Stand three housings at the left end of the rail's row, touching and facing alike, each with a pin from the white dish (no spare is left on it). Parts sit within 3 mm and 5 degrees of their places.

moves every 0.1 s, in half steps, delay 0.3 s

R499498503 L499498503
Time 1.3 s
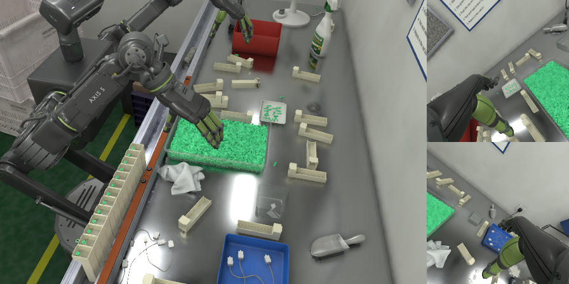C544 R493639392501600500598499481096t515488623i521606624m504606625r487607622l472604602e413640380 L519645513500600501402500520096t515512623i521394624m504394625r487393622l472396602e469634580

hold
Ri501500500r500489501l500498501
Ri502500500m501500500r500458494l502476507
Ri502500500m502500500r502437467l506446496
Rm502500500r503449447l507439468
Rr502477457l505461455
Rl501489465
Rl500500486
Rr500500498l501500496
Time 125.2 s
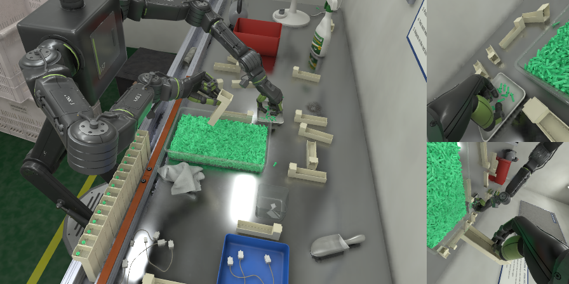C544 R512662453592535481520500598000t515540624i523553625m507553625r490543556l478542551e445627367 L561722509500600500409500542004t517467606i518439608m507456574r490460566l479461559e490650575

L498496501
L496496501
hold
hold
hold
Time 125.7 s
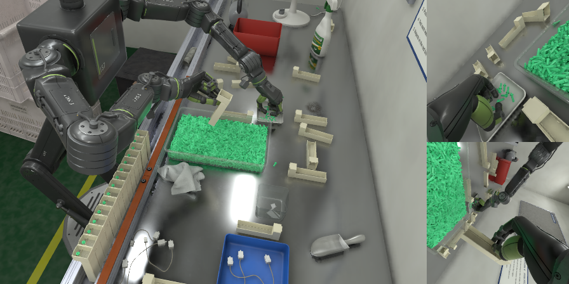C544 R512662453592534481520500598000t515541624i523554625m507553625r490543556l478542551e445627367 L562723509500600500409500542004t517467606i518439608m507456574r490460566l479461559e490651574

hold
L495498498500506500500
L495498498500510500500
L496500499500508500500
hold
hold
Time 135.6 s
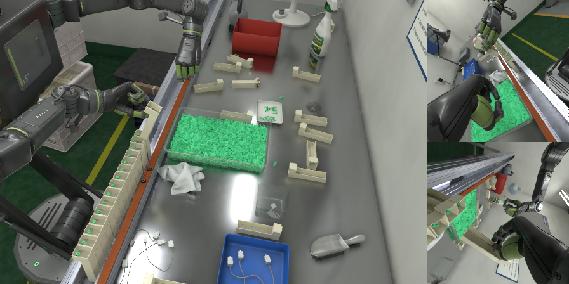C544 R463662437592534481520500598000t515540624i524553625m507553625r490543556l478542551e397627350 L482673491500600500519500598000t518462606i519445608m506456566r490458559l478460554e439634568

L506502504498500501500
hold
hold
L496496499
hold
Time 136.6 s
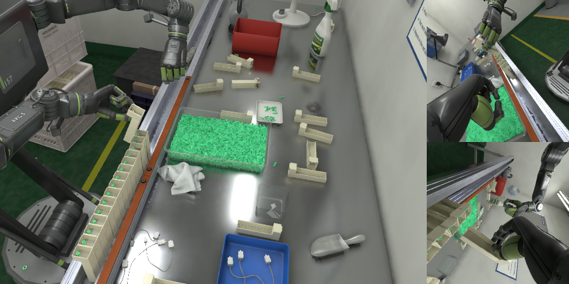C544 R452662433592534482519500598000t515540624i524553625m507553625r490543556l478542551e385627346 L471673488500600500519500598000t518462606i519445608m506456566r490458559l478460554e427634564

R499500522497500492500 L504516499
R499504545497500484500 L508534497
R504508571493500475500 L514550497
R507510587494500470500e581552586 L518556496
R505510594493500468500e576554596 L516546497
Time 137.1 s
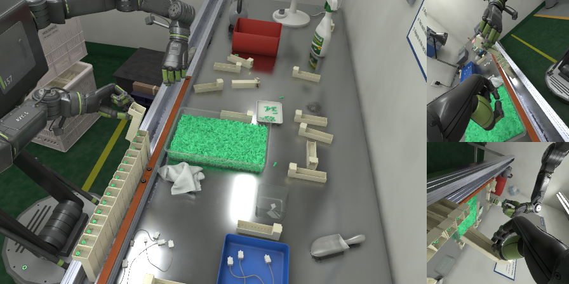C544 R453662436593531481520501598000t515540624i524553625m507553625r490543556l478542551e388628348 L472676488500600500519500598000t518462606i519445608m506456566r490458559l478460554e427635564

R503514586493500468500e560554591 L508532497
R499530558496498476500e532552565 L502514499
R497546529498498488500e509546533 L497502499
R496560506e496544514
R496564495e491538503
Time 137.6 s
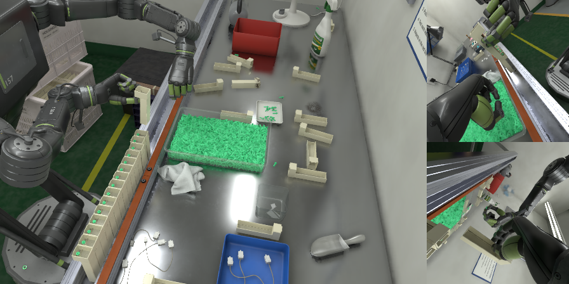C544 R455665459598504480520501598000t515540624i524553625m507553625r490543556l478542551e407642370 L476688487499600500519500598000t518462606i519445608m506456566r490458559l478460554e429640561

R498556494e490532501 L499496498
R499540496e492524503
R497522497e496512501
hold
hold
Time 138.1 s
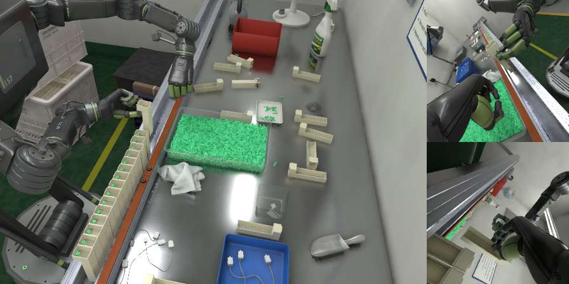C544 R455680461598500480520501598000t515540624i524553625m507553625r490543556l478542551e407654374 L476688487500600500519500598000t518462606i519445608m506456566r490458559l478460554e429641560

hold
hold
hold
R497496497
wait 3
R494510489499496492500
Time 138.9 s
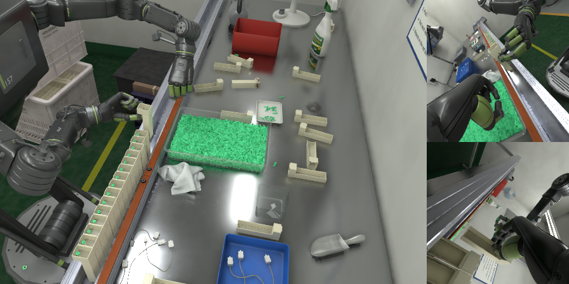C544 R455683460598501480520501598000t515540624i524553625m507553625r490543556l478542551e406655374 L476688487500600500519500598000t518462606i519445608m506456566r490458559l478460554e429641560

R491524482500492487500
R492536484499492492500
R495540491 L497498497502500499500
R496540495e494520506 L497498499
R497540497t502511496i498494498e496518508
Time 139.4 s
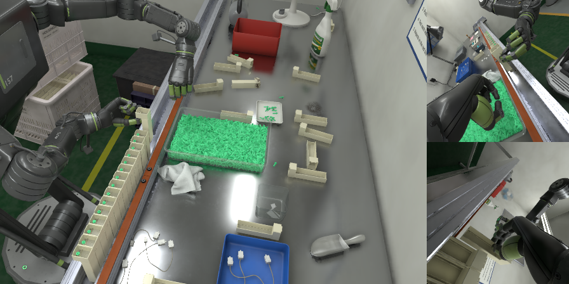C544 R454686458599495484516500599000t515540624i524553625m507553625r490543556l478542551e404657372 L476688487500600500519500598000t518462606i519445608m506456566r490458559l478460554e429641560

R497536497e494518508
R497530497e496516506
R497516497
hold
hold
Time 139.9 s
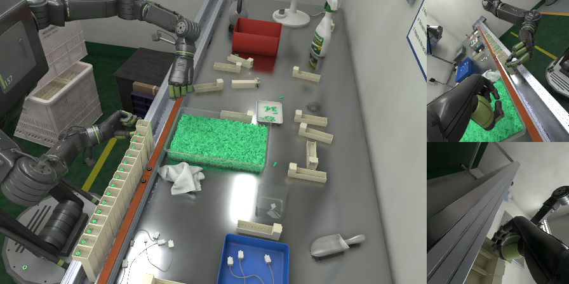C544 R454697457599495485515501599000t515540624i523553625m507552625r490543556l478542551e402663373 L476688487500600500519500598000t518462606i519445608m506456566r490458559l478460554e429640560

hold
hold
R499500496
R499504496
R497504497502500499500
R497502499
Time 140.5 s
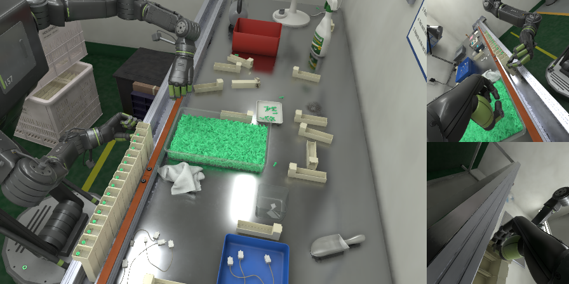C544 R453699457599495485515501599000t515540624i523553625m507552625r490543556l478542551e401664373 L476688487500600500519500598000t518462606i519445608m506456566r490458559l478460554e429641560

R497502499
R497502499
R497502499
R497504499
R497504499
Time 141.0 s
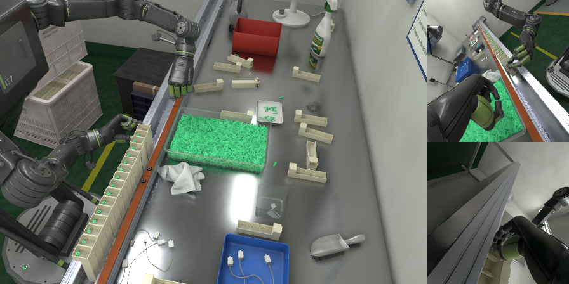C544 R454700457599495485515500599000t515540624i523553625m507553625r490543556l478542551e401665373 L476688487500600500519500598000t518462606i519445608m506456566r490458559l478460554e429641560

R497498499
hold
hold
hold
hold
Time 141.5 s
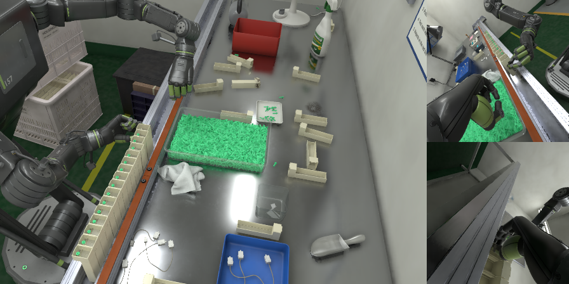C544 R453700457599494485515500599000t515540624i523553625m507553625r490543556l478542551e401665373 L476688487500600500519500598000t518462606i519445608m506456566r490458559l478460554e429641560

hold
Rt501508498i499496499m499496498
R499498496t500502499i500499499m500499499
Rt500499500i500501500m500501500
Rt500497500i500503500m500503500
Rt500496500i500504500m500504500
hold
Rm500503500r500498502l500499501
Ri500502500r500499504l501497503
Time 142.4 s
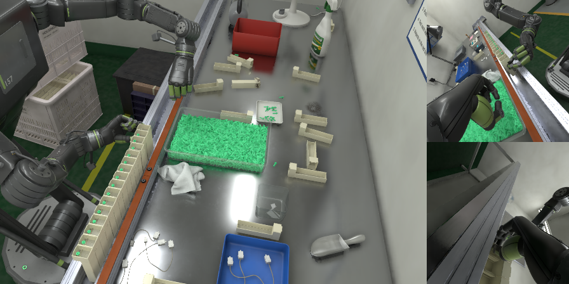C544 R454701457599495485515500599001t514538624i523554625m506554625r490543556l478542551e401665373 L476688487500600500519500598000t518462606i519445608m506456566r490458559l478460554e429641560

Rl501498504
Ri501501500r500499507l501498504
Rr500499505l500500505
Rr500499505l500500504
hold
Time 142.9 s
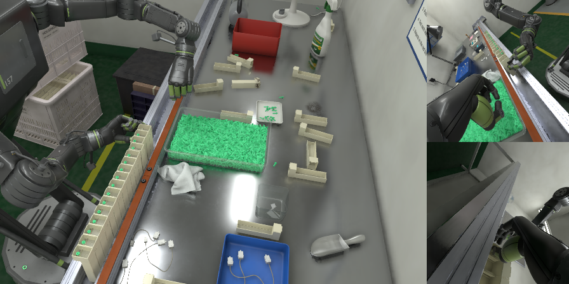C544 R454701457599495485515500599008t514535624i523558625m506559625r490542559l478540553e401665373 L476688487500600500519500598000t518462606i519445608m506456566r490458559l478460554e429641560

Rl501500502
hold
hold
hold
hold
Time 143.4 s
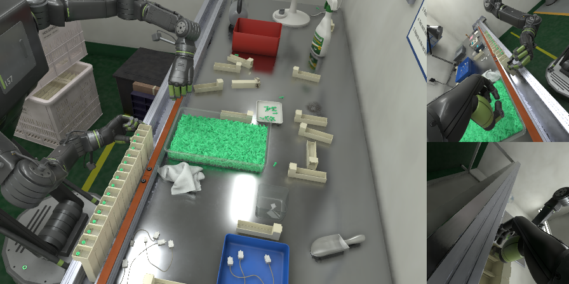C544 R454701457599495485515500599008t514535624i524559625m506559625r490540566l479539559e401665373 L476688487500600500519500598000t518462606i519445608m506456566r490458559l478460554e429641560

hold
R478498504
R456496507 L494496496499500498500
R448496508 L485484482497502484500
R449498505e492514503 L476472468493506468500
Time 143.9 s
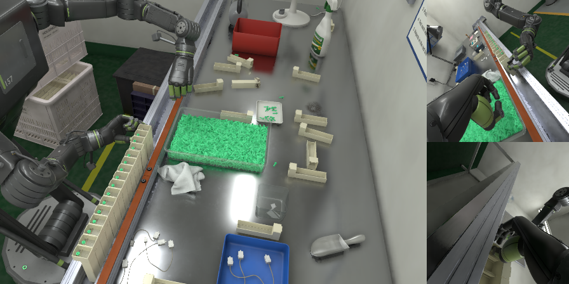C544 R454701457599495485515500599008t514535624i524559625m506559625r490540566l479539560e401665373 L476688487500600500519500598000t518462606i519445608m506456566r490458559l478460554e429641560

R453492493e492506494 L464460453488508453500
R458486477500500500500e488496477 L458456441486510441500
R462478448501502504500e474484450 L454454436484512436500
R467468425501504504500e447480423 L451458434482512436500
R471462417501504504500e438470416 L453472438481510439500
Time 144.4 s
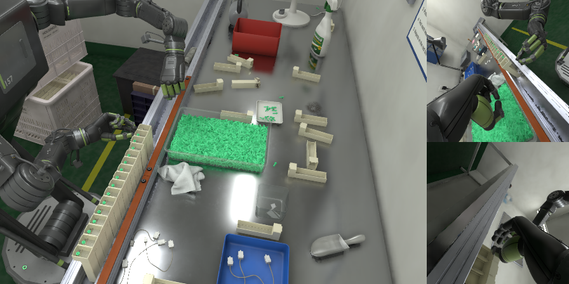C544 R441700458599495485515500599008t514535624i524559625m506559625r490540566l479539560e398669373 L472683480522597494523501597000t518462606i519445608m506456566r490458559l478460554e426639566

R473462418501504504500e434464421 L452492443480510443500e487546505
R487462428501506504500e434468432 L455512450477510447500e480586498
R504458439501510502500e448466448 L459524455474508450500e470606494
R519454445500512500500 L463532460475508454500
R538446444500516500500 L466534465478506457500
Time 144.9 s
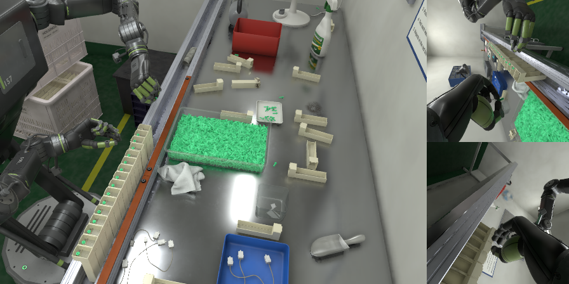C544 R433692439598499482518500598008t514535624i524559625m506559625r490540566l479539560e385662354 L462674463569568475533501594000t518462606i519445608m506456566r490458559l478460554e421643570

R553444447500520500500 L474534473484506466500
R562446459500522500500 L485530486491502480500
R570452475500522500500e539470514 L492524496497500491500
R577462496497524499500 L497512499499500496500
R574474510497524499500
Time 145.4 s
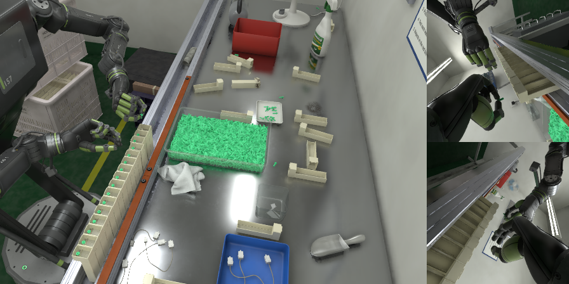C544 R438681423596500471529500596008t514535624i524559625m506559625r490540566l479539560e375651343 L453680452586531459541507591000t518462606i519445608m506456566r490458559l478460554e410670567

R558484514500518500500
R535488509500512500500
R512492504
hold
hold
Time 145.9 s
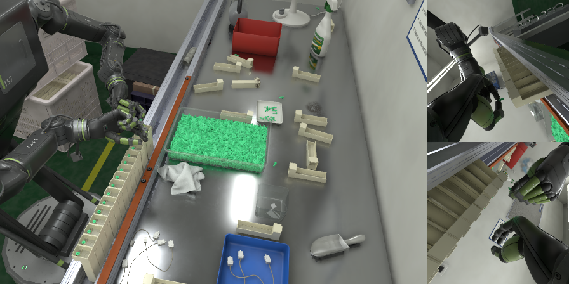C544 R459670420587500451549500587008t514535624i524559625m506559625r490540566l479539560e389648351 L452683451587524458542507591000t518462606i519445608m506456566r490458559l478460554e407675567

hold
hold
hold
R499500503
R499500503
hold
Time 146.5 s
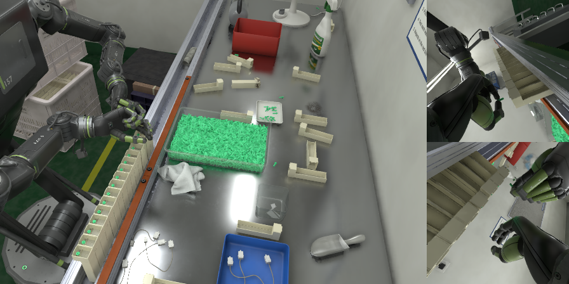C544 R461670420586500449551500586008t514535624i524559625m506559625r490540566l479539560e391648353 L452683451587524458542507591000t518462606i519445608m506456566r490458559l478460554e407675567

hold
L497508499503500501500
L497516499503500503500
L497512499
L497504499501502502500
hold
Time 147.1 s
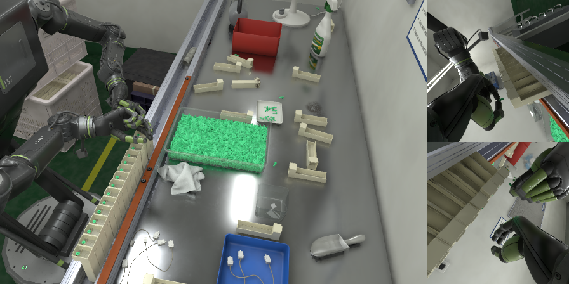C544 R461670420586500449551500586008t514535624i524559625m506559625r490540566l479539560e391648353 L452685450587525458542506591000t518462606i519445608m506456566r490458559l478460554e407675567

hold
L499502503
L499506503
L498508501
L498508501
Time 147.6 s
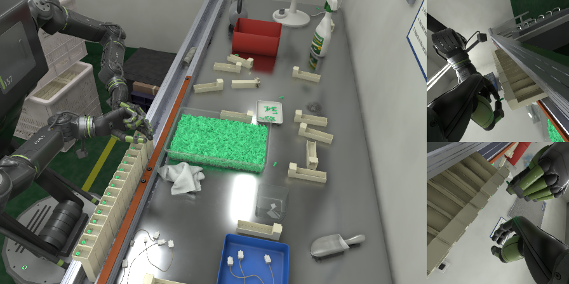C544 R461670420586500449551500586008t514535624i524559625m506559625r490540566l479539560e391648353 L452686450586527457542506590000t518462606i519445608m506456566r490458559l478460554e407675566

hold
hold
hold
L499500498
hold
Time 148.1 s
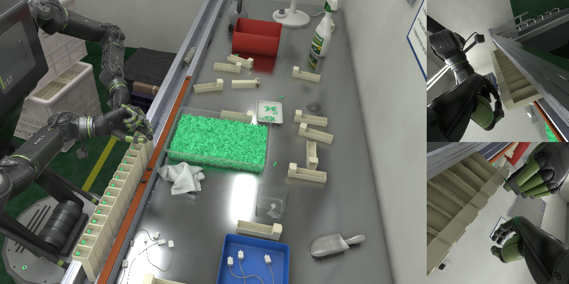C544 R461670420586500449551500586008t514535624i524559625m506559625r490540566l479539560e391648353 L452688451586527457542507590000t518462606i519445608m506456566r490458559l478460554e406676567

L497500499
hold
hold
hold
L497500499
L497502499
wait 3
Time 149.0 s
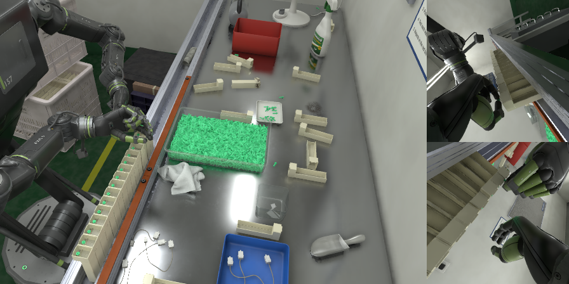C544 R461670420586500449551500586008t514535624i524559625m506559625r490540566l479539560e391648353 L452689450587527458542507590000t518462606i519445608m506456566r490458559l478460554e406676566

L498500501
hold
L498500501
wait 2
Lt501498500
Lt500499500i500501500
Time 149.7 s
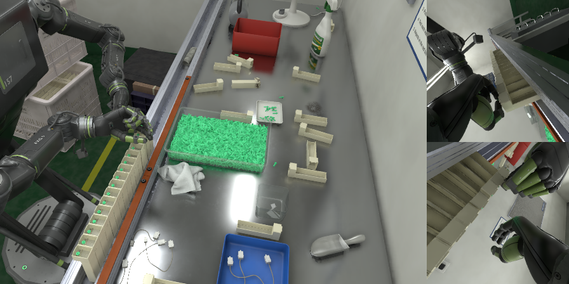C544 R461670420586500449551500586008t514535624i524559625m506559625r490540566l479539560e391648353 L452689450587527457542507590000t518462606i519445608m506456566r490458559l478460554e406677566

L498498501t500501500i500499500
Lt500503500i500497500
Lt500504500i500496500
Li500497500
Lt500501500
hold
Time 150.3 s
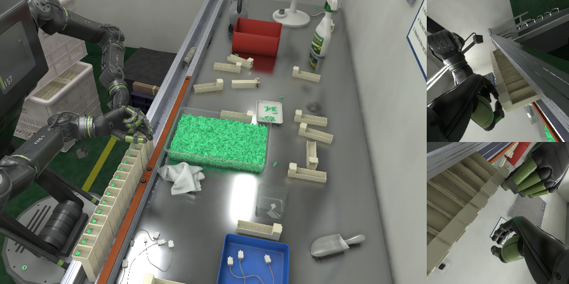C544 R461670420586500449551500586008t514535624i524559625m506559625r490540566l479539560e391648353 L452690450586527458542507590000t518464606i519443608m506456566r490458559l478460554e406677566

hold
hold
hold
hold
L498494501
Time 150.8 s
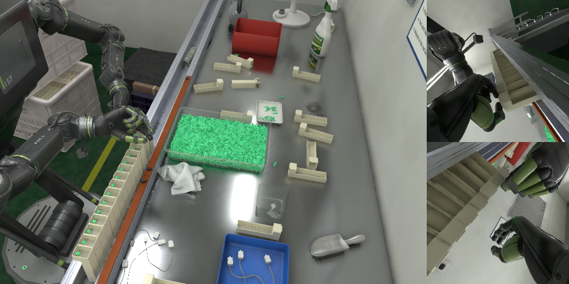C544 R461670420586500449551500586008t514535624i524559625m506559625r490540566l479539560e391648353 L452689450586527458542507590003t518466606i519440608m506456566r490458559l478460554e406677566

L498472501
R497498499501500502500 L501450502501498502500i500499500m500500502r500500501l500500501
R494494496505498515500e497474491 L510442511507496514500i499499500m500501504r500501504l500500502
R489492493513494531500 L522444526516494526500m500500505r500501505l500500503
R487490492517492541500 L532450537520494538500m500500505r500501505l500500502
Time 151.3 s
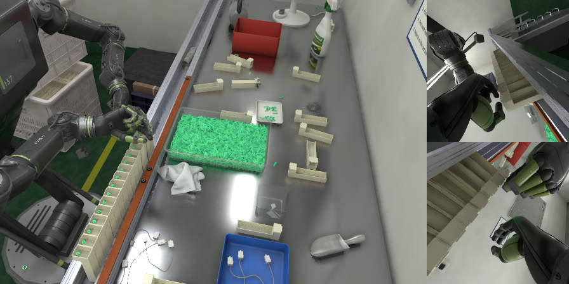C544 R461670420586500449551500586008t514535624i524559625m506559625r490540566l479539560e391648353 L452687450587527458542507590003t518466606i519440608m506456566r490458559l478460554e407675566

R486490490518492545500 L536456542522492545500m500501503l500500502
R486488490519492548500 L536460547524490549500m500500502r500500502
R487488488519492553500e471420478 L533466550522490551500m500500502e515442501
R487488488519492555500e472416487 L531474553519492555500t500501500l501500501e511458494
R488490489521492554500 L525486553516492556500e513464493
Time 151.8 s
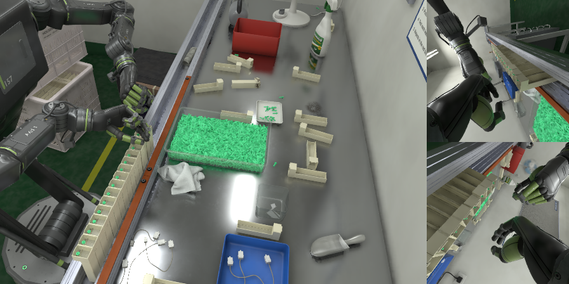C544 R459670419585525454547504588008t514535624i524559625m506559625r490540566l479539560e387637347 L458676457580550466537504593004t518466606i518439608m506456572r490460564l478460557e419650570

R490492489522492551500 L521492554514492552500
R492490488522492550500 L518496551512492551500l500501501
R492490488521494552500e501488502 L517500549511492549500
R490492489519492553500e515516505 L519502548513492548500
R490494491521490554500 L517502543511492543500
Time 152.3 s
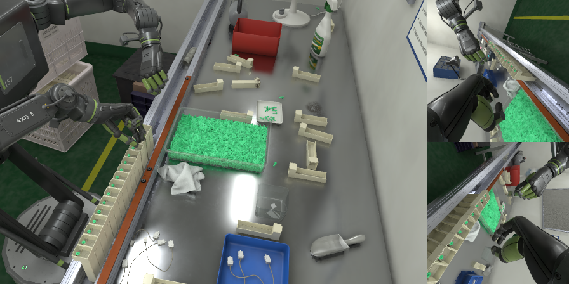C544 R456669416562573471534508594008t515535624i524559625m506559625r490540566l479539560e379619343 L466672474543589487527501596004t518467606i518439608m506457574r490459566l479460558e423638570

R490496489522490556500 L513502536509494533500
R490494491520490550500 L506500523507496521500
R492494494515492537500
R493496498510496522500
L496498501500500500500
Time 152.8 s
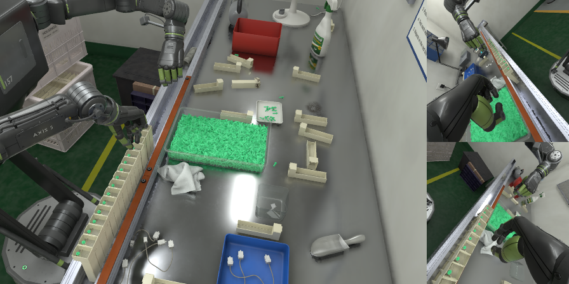C544 R453668413519598492524504597008t515535624i524559625m506559625r490540566l479539560e382620345 L470673487504600499520501598004t518467606i518439608m506457574r490460566l478461559e426636565

R496498499
hold
hold
R499500503497502491500 L504510499
R500500506489504476500 L509528497
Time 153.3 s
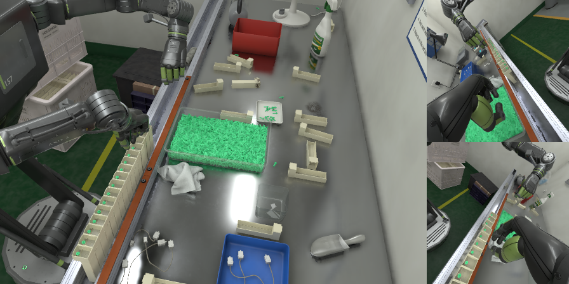C544 R451668413501600500519500598008t514535624i524559625m506559625r490540566l479539560e386622347 L470673488500600500519500598004t518467606i518439608m506457574r490460566l478461559e427636564

R501502508482508460500e476482487 L513544495
R502504512479510446500e469478483 L518554496
R502502512478510444500e472474487 L516548497
R502502512479508448500e485480495 L510532499
R502504512481508452500 L508522499499500498500
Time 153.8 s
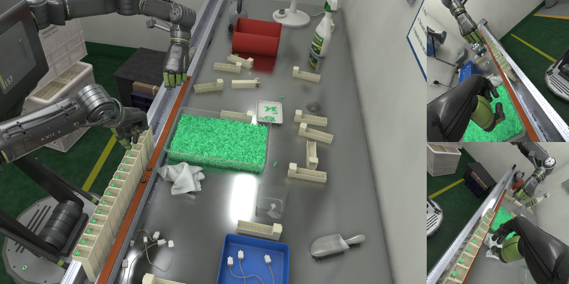C544 R452668413518598492523504597008t514535624i524559625m506559625r490540566l479539560e383620345 L473679487499600500519500598004t518467606i518439608m506457574r490460566l478461559e428639563

R505508513481508452500 L504512499
R507508513480508450500e515554499
R508506512479508446500e520588502
R510506511477508442500e523602511 Le501502497
R512504511476510438500
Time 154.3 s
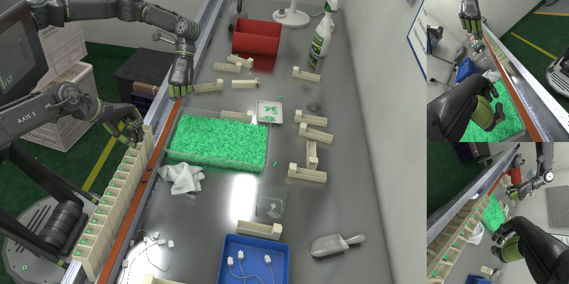C544 R455669416556578473534508594008t514535624i524559625m506559625r490540566l479539560e380618343 L476688487500600500519500598004t518467606i518439608m506457574r490460566l478461559e429642560

R512506511477510434500
R503512509478508438500
R480512503483500451500
R452516496489488468500e463532485
R425522492494480483500e441510466
